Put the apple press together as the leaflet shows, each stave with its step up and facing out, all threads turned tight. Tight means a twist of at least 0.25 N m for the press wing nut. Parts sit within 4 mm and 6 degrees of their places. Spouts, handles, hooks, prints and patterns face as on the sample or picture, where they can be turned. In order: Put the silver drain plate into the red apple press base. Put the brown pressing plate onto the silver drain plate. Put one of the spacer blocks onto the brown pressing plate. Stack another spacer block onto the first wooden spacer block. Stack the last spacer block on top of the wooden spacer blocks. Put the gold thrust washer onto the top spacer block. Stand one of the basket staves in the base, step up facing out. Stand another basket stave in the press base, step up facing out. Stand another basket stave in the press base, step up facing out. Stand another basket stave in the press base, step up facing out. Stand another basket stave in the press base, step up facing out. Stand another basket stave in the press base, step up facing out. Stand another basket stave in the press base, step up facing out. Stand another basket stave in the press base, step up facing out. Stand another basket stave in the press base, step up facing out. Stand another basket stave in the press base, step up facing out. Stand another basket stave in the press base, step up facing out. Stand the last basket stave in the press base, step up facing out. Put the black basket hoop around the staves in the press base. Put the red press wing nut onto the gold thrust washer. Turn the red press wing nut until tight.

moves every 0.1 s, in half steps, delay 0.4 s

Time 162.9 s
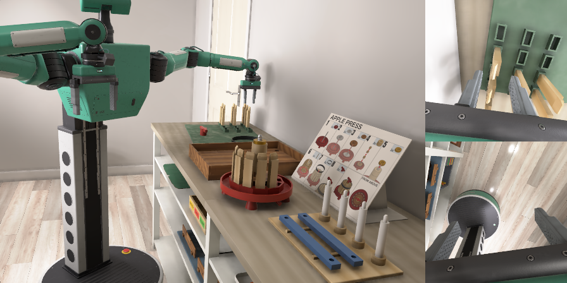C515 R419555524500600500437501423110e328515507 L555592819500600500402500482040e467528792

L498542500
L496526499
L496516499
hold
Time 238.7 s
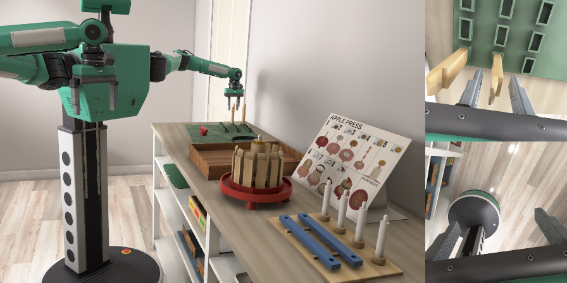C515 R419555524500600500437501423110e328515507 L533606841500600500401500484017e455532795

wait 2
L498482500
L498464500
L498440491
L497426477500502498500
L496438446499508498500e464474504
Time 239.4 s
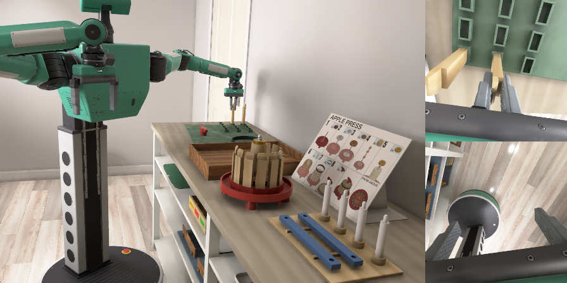C515 R419555524500600500437501423110e328515507 L533606841500600500401500484013e455532795

L495462415498512500500e456482504
L496482384500514500500e456482504
L498492366500518500500e463480502
L498496360498520500500e475484500
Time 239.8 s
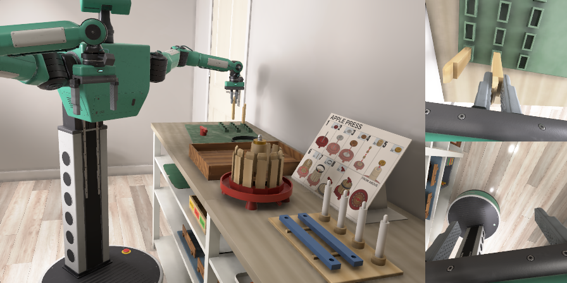C515 R419555524500600500437500423110e328515507 L533592836500600500401501486013e450526796

L496494357498518501500e482490500
L496494357498518501500e496492499
L496496359498518501500e504496499
L496496359498518500500e513498499
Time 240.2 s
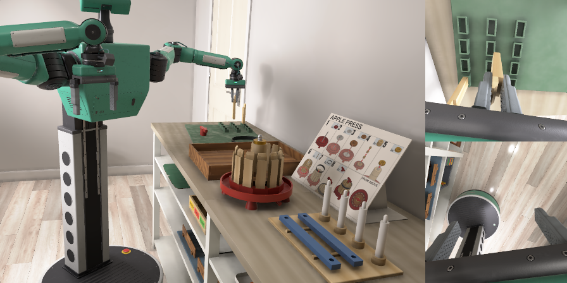C515 R419555524500600500437500423110e328515507 L533590814501600501400501496013e443523796

L496496357500520500500e525498498
L498496358500520500500e542502495
L498498360498518501500e553506494
L498496360498518501500e559510493
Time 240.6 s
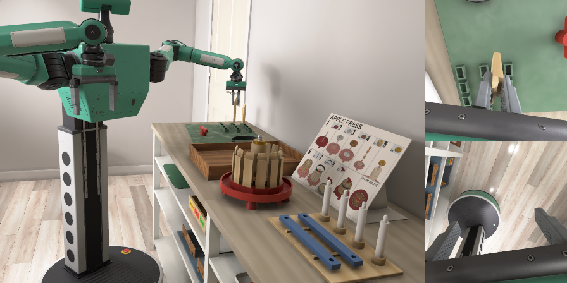C515 R419555524500600500437500423110e328515507 L533589781500600500401500511013e442520796

L496496359498518500500e571514488
L498496360500518500500e582518484
L497496362500520500500
L497496362500520502500
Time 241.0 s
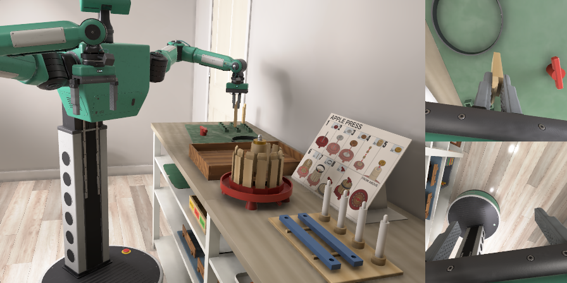C515 R419555524500600500437501423110e328515507 L533589751500600500403500525013e452521795

L497494362498518500500
L497494362498518500500
L497494362498518500500
L497496362500520500500
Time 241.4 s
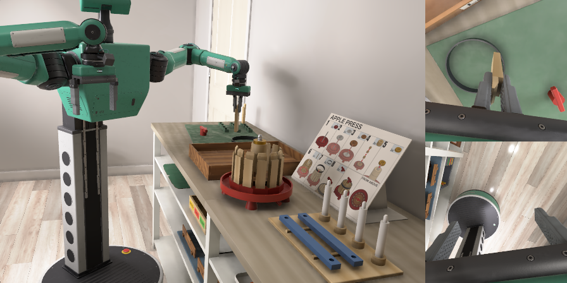C515 R419555524500600500437501423110e328515507 L533589725500600501407499536013e466524792

L497496362500520500500
L497494362500518500500
L497494362500518500500e604542389
L497494362500518500500e597532377
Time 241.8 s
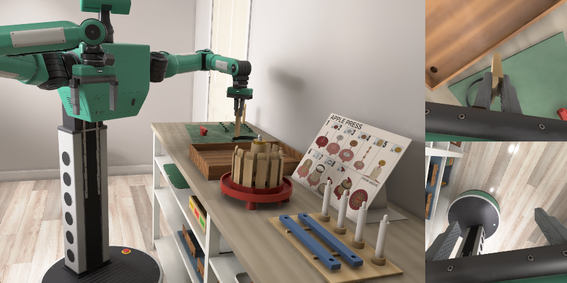C515 R419555524500600500437501423110e328515507 L533588696500600500412499548013e489530781

L495494361498518500500e583526374
L497494362498518500500
L497496364500518500500
L497496364500520500500
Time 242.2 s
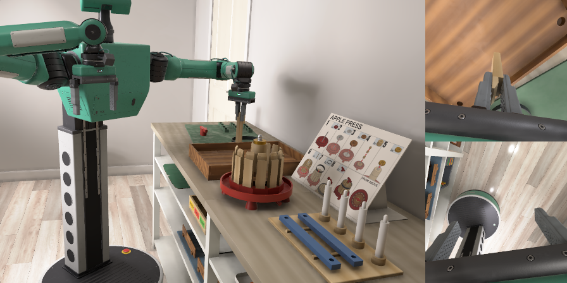C515 R419555524500600500437500423110e328515507 L533588666499600501420499560013e512540760

L497494362498520500500
L497494362498518500500
L499494364499518498500
L498496366499518498500
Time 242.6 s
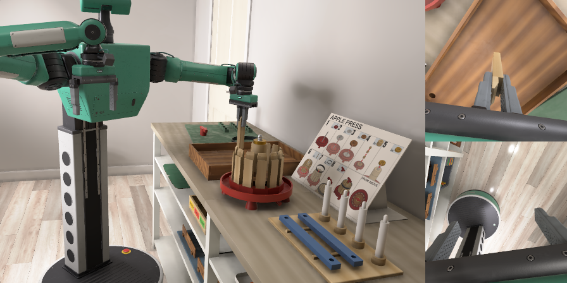C515 R419555524500600500437501423110e328515507 L532587637499600501429498570013e528545732

L499496370498518500500
L500500393500514500500
L499508424498510500500
L501520459498506500500
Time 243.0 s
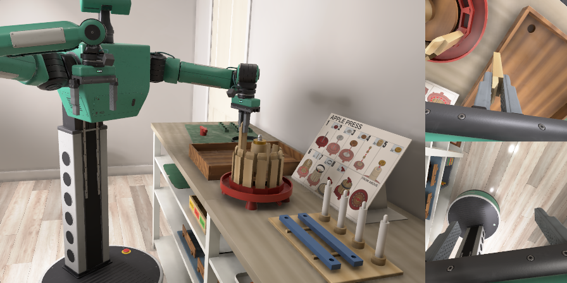C515 R419555524500600500437501423110e328515507 L532586608499600501439498579013e533547702

L503526486
L502518500
hold
hold
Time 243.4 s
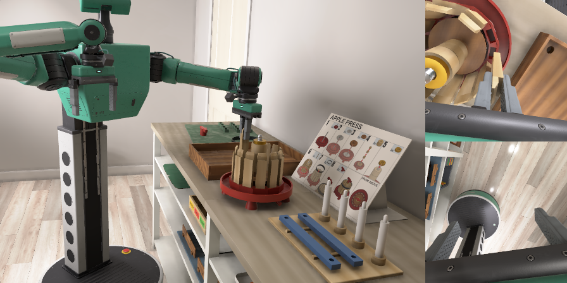C515 R419556524500600501437501423110e328515507 L531588586499600501447498585013e532547679

hold
hold
hold
L501498506
hold
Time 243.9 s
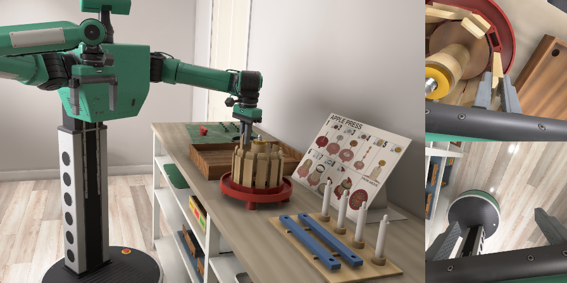C515 R419556524501600500437501423110e327515507 L532591585499600501447498585013e531548677

hold
hold
L501506502
L501512504
L501516504500502500500
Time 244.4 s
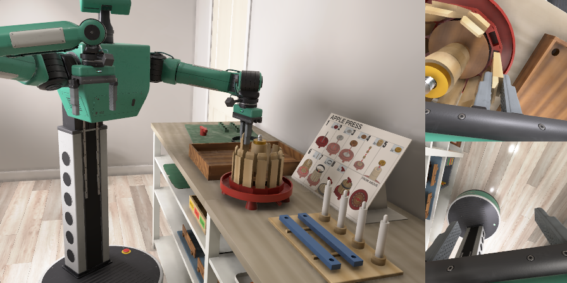C515 R419556524501600500437501423110e327515507 L532591586499600501447498585013e531548678

L500514502
L500516502
L500518502
L499520504
L499520504500500498500
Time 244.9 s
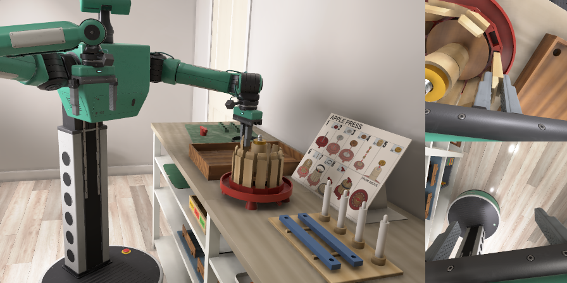C515 R419556524501600500437501423110e327515507 L532594586499600501448498585013e531550678

L499516504
L501510502
hold
hold
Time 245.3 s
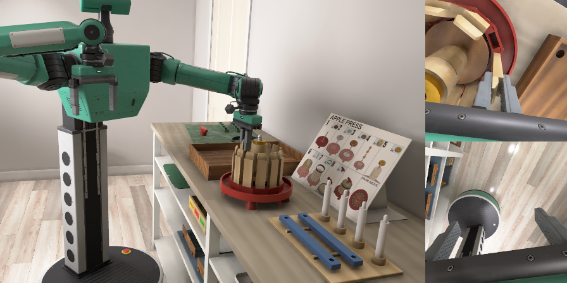C515 R419556524501600500437501423110e327515507 L532597586499600501448498585013e531551678

hold
L501500502
hold
hold
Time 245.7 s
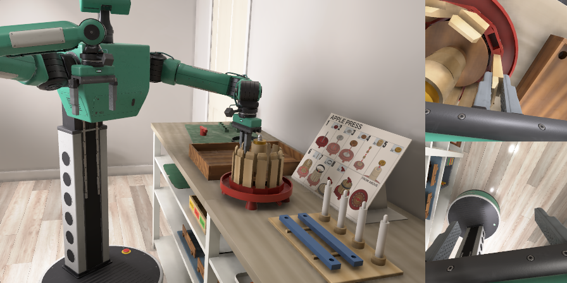C515 R418556524501600500437501423110e328515507 L532600586499600502448498585013e531552678

hold
L500500502500500500527
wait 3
L499496504
hold
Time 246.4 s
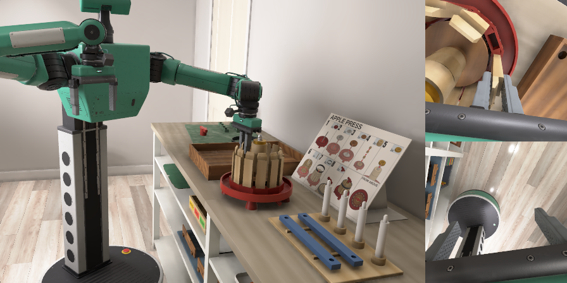C515 R419556524501600500437501423110e328515507 L532600586499600502448498585027e531552678

hold
hold
hold
hold
